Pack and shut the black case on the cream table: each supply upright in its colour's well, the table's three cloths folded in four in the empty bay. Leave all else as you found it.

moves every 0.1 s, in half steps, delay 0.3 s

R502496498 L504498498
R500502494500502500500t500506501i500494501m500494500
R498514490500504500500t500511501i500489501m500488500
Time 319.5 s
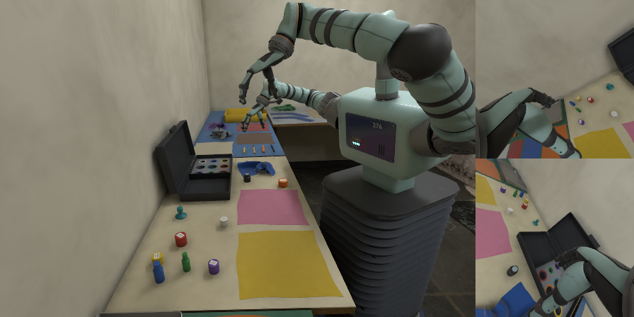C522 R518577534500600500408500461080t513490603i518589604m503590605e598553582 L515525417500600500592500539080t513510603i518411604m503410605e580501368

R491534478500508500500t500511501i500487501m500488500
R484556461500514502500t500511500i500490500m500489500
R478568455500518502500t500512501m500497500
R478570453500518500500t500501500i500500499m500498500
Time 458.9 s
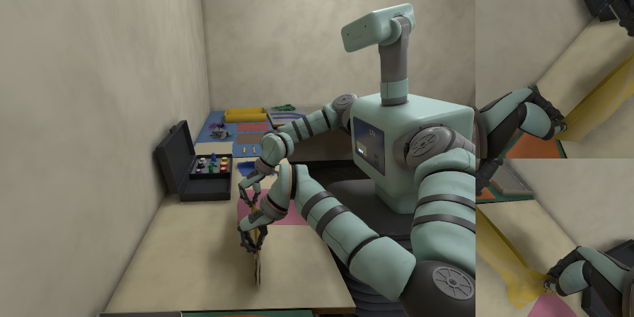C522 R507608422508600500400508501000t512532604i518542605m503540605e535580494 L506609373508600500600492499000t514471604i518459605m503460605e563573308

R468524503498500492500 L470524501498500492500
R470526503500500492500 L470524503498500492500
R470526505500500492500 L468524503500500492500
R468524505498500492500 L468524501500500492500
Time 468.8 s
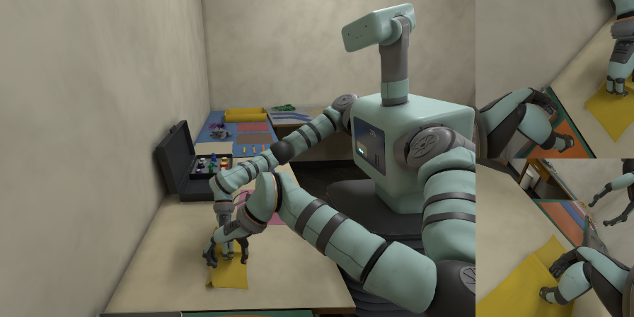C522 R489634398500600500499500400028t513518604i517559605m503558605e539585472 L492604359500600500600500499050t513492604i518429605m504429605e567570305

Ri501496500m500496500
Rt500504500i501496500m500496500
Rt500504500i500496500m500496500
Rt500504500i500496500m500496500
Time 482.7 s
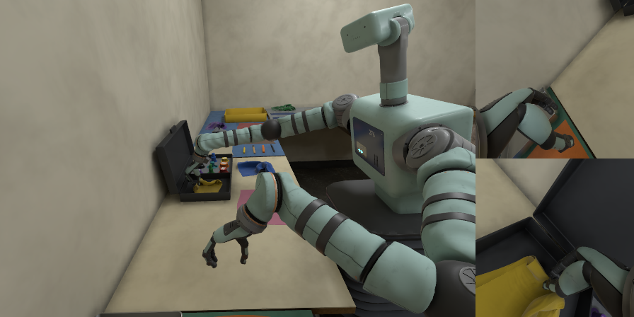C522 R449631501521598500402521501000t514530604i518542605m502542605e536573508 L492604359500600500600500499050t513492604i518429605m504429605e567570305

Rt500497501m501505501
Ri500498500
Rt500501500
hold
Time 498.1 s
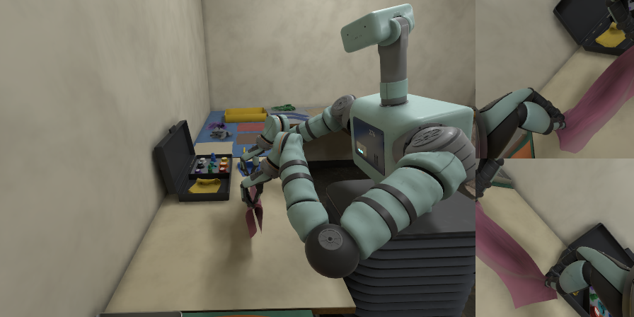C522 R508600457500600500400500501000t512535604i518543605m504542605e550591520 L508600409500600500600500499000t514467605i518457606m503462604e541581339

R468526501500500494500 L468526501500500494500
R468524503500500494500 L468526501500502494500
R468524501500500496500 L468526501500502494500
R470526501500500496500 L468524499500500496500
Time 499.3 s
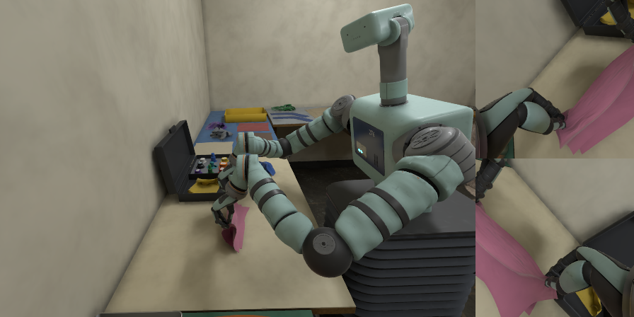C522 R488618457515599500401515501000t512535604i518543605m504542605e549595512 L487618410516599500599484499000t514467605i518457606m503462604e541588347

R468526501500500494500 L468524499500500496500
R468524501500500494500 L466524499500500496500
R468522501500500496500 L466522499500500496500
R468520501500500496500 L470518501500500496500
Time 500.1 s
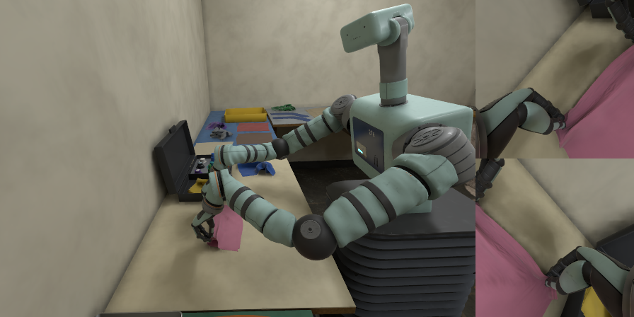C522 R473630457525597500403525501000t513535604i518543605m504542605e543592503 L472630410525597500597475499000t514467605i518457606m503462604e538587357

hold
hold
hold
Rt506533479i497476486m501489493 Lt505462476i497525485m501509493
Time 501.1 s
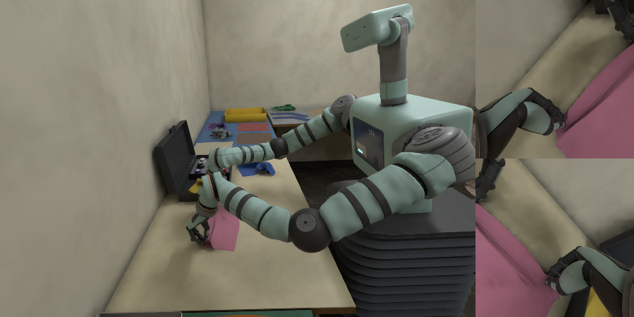C522 R470632457526597500403526501000t513535603i518544605m503543604e542591501 L469632410526597500597474499000t514466604i519455606m503459604e537586360

Li500500501
Rt500501500 Li500501500m500501500
hold
hold
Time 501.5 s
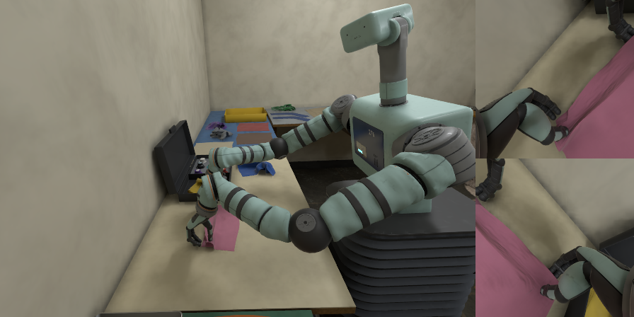C522 R470632458526597500403526501023t513521605i518557605m504557605e542591501 L469632410526597500597474499022t513478604i518443605m503443605e537586360

hold
hold
R502496502
hold
L502496502
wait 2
R498490500 L500488498
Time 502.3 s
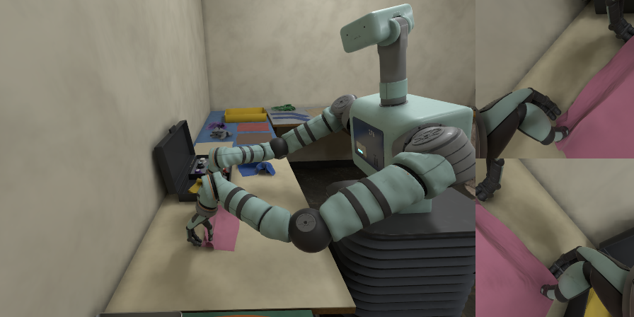C522 R470632458526597500403526501022t513522605i518557605m503557605e542591501 L469632410526597500597474499022t513478604i518444605m503443606e537586360

R494480500 L496478496
R490462502500500504500 L494460490500500504500
R486450503500500510500 L501446482500500508500
R490450506501500516500 L517446471500500510500
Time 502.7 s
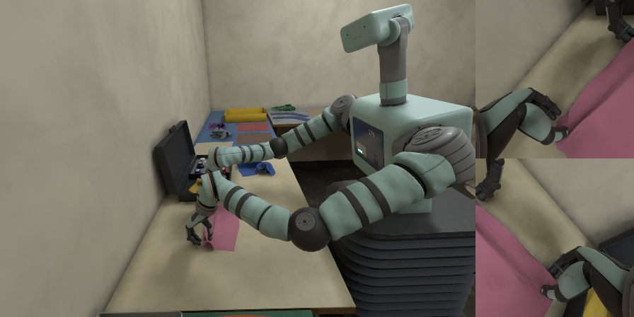C522 R469631458526597500403526501022t513522605i518557605m503557605e542590501 L469631410526597500597474499022t513478604i518444605m503443606e537585360

R500454510501500522500 L530452459499500514500
R504458512499500526500 L536456455499500514500
R501462516499500524500 L538458457499500514500
R497472532501500516500 L538460457499500514500
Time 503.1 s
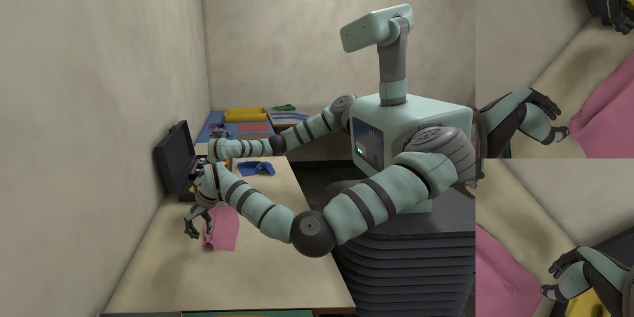C522 R466622459517599500401517501022t513522605i518557605m503557605e541588502 L470621405520598500598480499022t513478604i518444605m503443606e537583354

R494480546500500510500 L536460457501500514500
R494486550500500506500 L534464461502500512500
R494490546 L529468467500500510500
R495494532 L521476477498500508500
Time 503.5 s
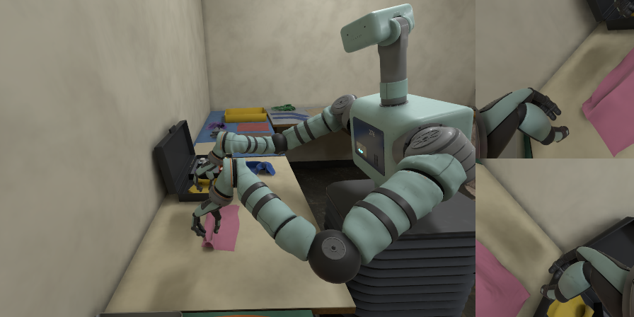C522 R465615465502600500400502501022t513522605i518557605m503557605e544589509 L477612395508600500600492499022t513478604i518444605m503443606e542585340

R497496518 L513484484500500504500
R502496510
hold
R502496500
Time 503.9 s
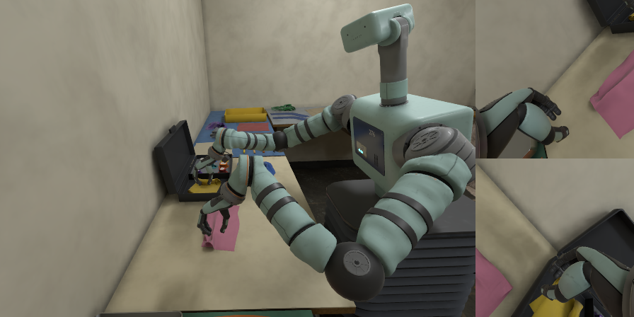C522 R463614473500600500400500501022t513522605i518557605m503557605e545588515 L482607389500600500600500499022t513478604i518444605m503443606e547584331

hold
R502496500t500497500i500503500m500503500
R502498508t500491500i500508500m500508500
R501500518t500487500i500512500m500512500
R503502536t500490500
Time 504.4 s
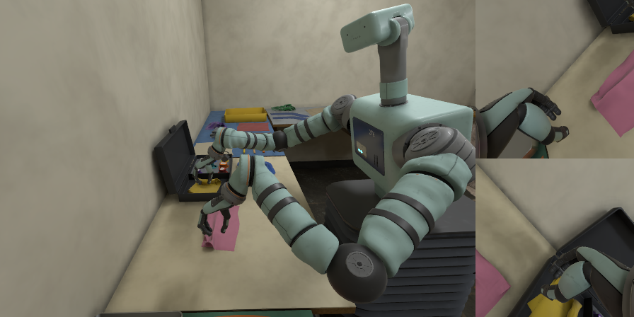C522 R463614474500600500400500501022t513522605i518557605m503557605e546588516 L482606388500600500600500499022t513478604i518444605m503443606e547584329

R502506548
R502508554
R502514554
R500524548
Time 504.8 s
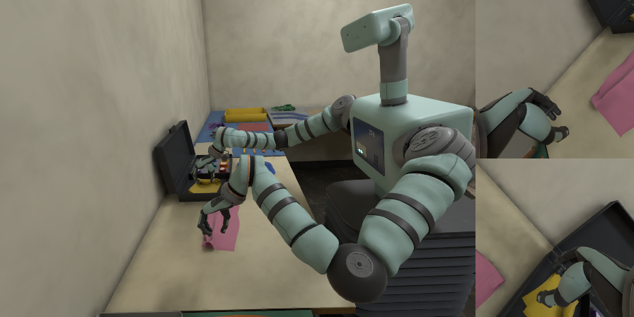C522 R463615479500600500400500501045t513510605i518569605m503569605e547588518 L482606388500600500600500499022t513478604i518444605m503443606e547584330

R502534540
R503534532
R503530526
R501520516
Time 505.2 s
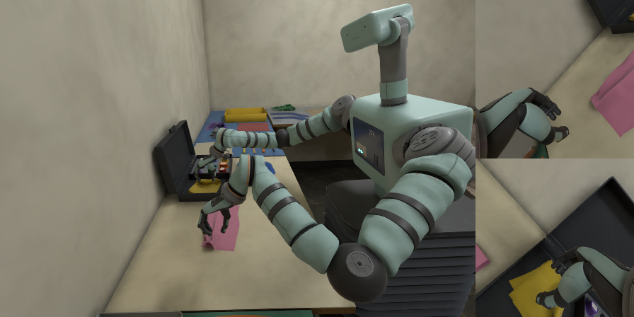C522 R463620490500600500400500501047t513509605i518569605m503570605e551589524 L482606388500600500600500499022t513478604i518444605m503443606e547584330

R502512508
R502504504
hold
hold
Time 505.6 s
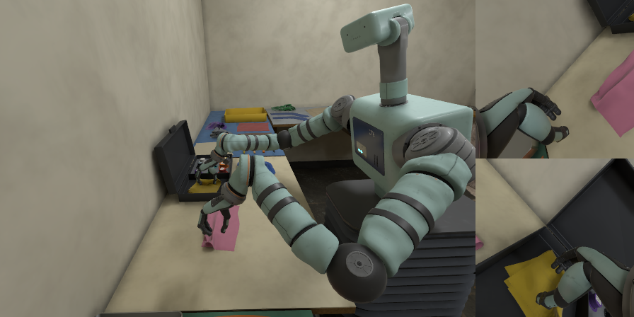C522 R463626495500600500400500501047t513509605i518569605m503570605e554591526 L482606389500600500600500499022t513478604i518444605m503443606e547584330

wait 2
R504498502
R504498506
R502498510
R502500510
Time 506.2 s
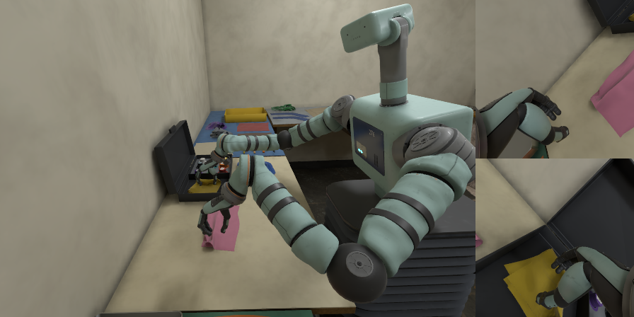C522 R463627496500600500400500501047t513509605i518569605m503570605e554591526 L482606388500600500600500499022t513478604i518444605m503443606e547584330

R504500510
R504500512
R502500512
R502500510
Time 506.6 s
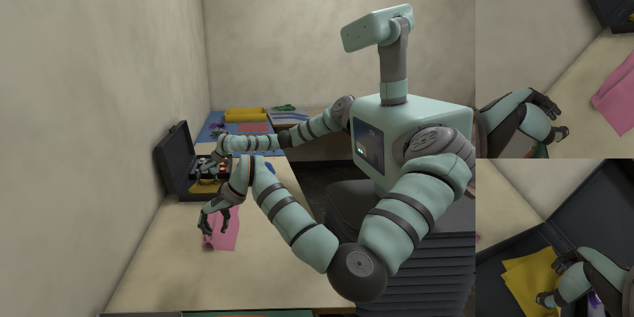C522 R463627498500600500400500501047t513509605i518569605m503570605e554591526 L482606388500600500600500499022t513478604i518444605m503443606e547584330

R504500510
R504500510
R502500510
R502498510
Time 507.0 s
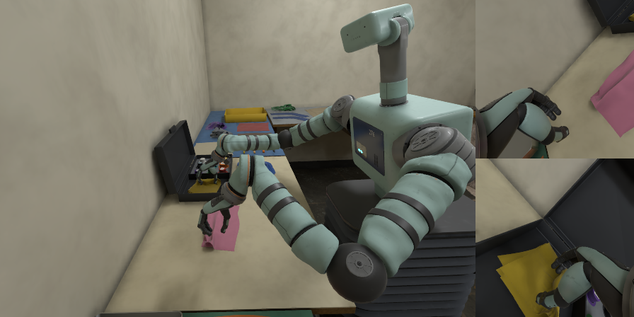C522 R463628501500600500400500501047t513509605i518569605m503570605e555591527 L482606388500600500600500499022t513478604i518444605m503443606e547584330

R504498510
R504500510
R502500510
R502500510
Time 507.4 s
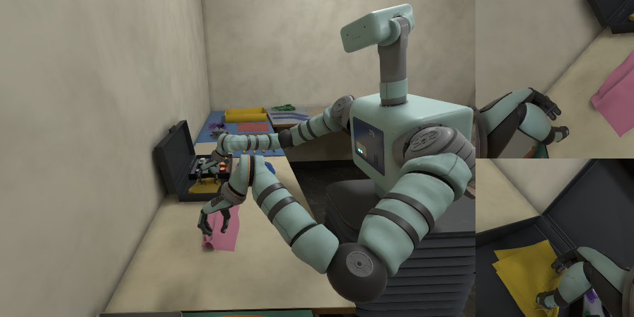C522 R463629503500600500400500501047t513509605i518569605m503570605e556591528 L482606388500600500600500499022t513478604i518444605m503443606e547584330

R502500510
R504500510
R504500510
R502500508
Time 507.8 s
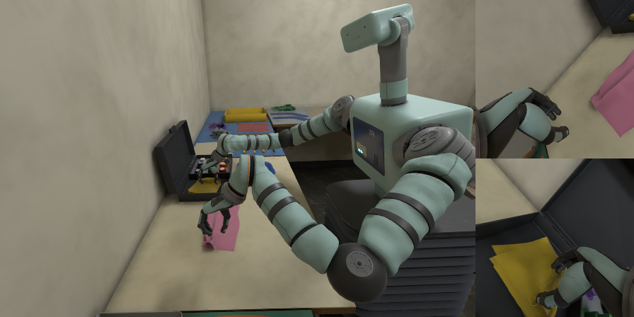C522 R463629505500600500400500501047t513509605i518569605m503570605e556591529 L482606388500600500600500499022t513478604i518444605m503443606e547584330

R502502508
R502502510
R504500510
R504500508
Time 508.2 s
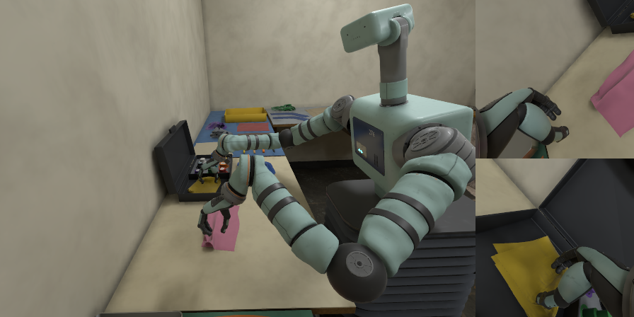C522 R463630507500600500400500501047t513509605i518569605m503570605e557591530 L482606389500600500600500499022t513478604i518444605m503443606e547584330

hold
R502498502
hold
R502496500
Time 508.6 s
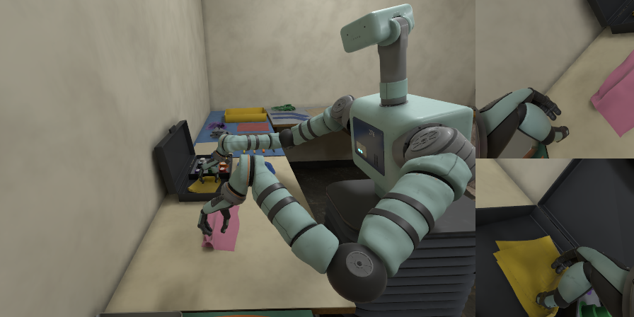C522 R463631510500600500400500501047t513509605i518569605m503570605e558591531 L482606389500600500600500499022t513478604i518444605m503443606e547584330

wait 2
R502492498
R502488498
R504482498
R504474500
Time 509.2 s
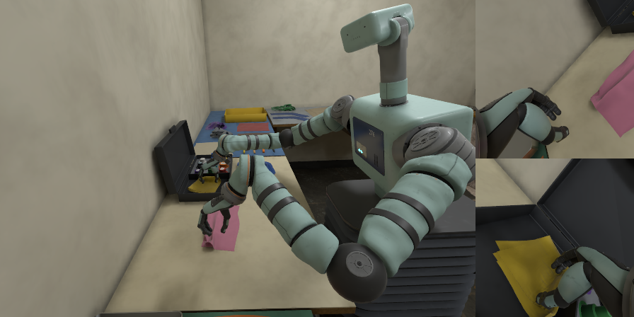C522 R463631510500600500400500501047t513509605i518569605m503570605e558591531 L482606389500600500600500499022t513478604i518444605m503443606e547584330

R504474504
R506478510
R505486516
R505492518
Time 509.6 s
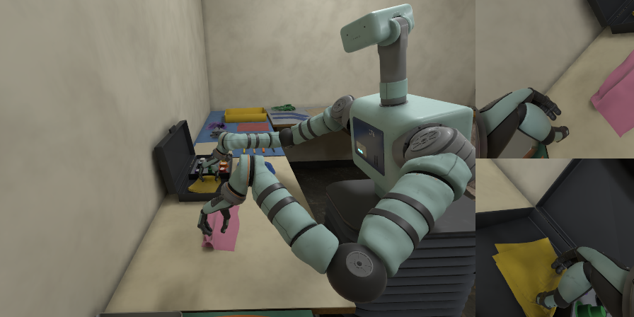C522 R463629510500600500400500501047t513509605i518569605m503570605e558590531 L482606389500600500600500499022t513478604i518444605m503443606e547584330

R503496514
R504496508
hold
R502496500
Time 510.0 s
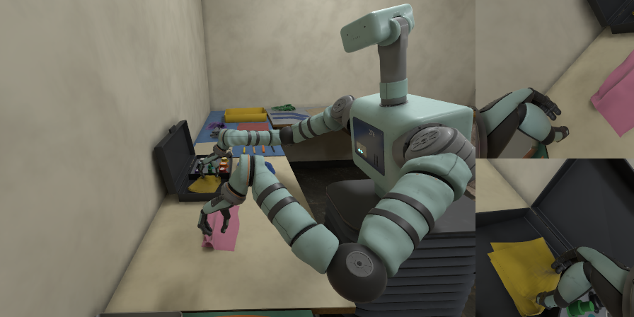C522 R464626513500600500400500501047t513509605i518569605m503570605e558588533 L482606389500600500600500499022t513478604i518444605m503443606e547584330

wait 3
R502498500
R502502500
R502504500
R502506500
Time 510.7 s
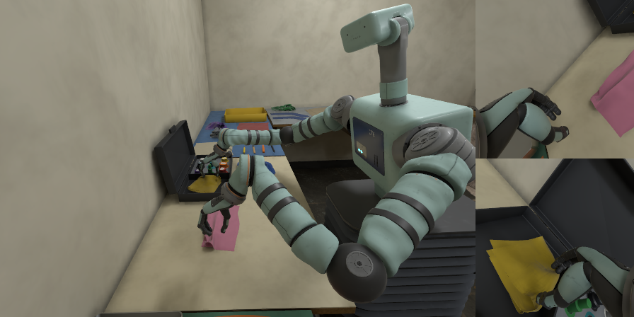C522 R464625514500600500400500501047t513509605i518569605m503570605e559588534 L482606389500600500600500499022t513478604i518444605m503443606e547584330

R504508500
R504508500
R502506500
R502506500
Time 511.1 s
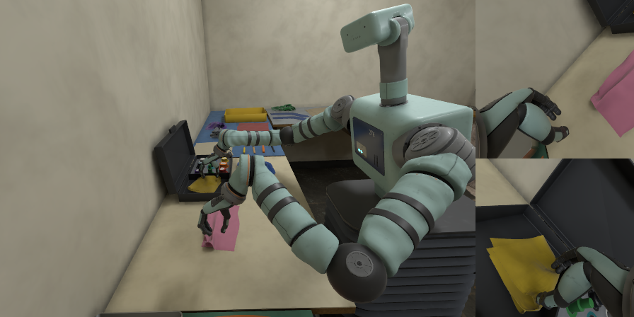C522 R464627514500600500400500501047t513509605i518569605m503570605e559589533 L482606389500600500600500499022t513478604i518444605m503443606e547584330

R502506502
R502508502
R502508500
R502508500
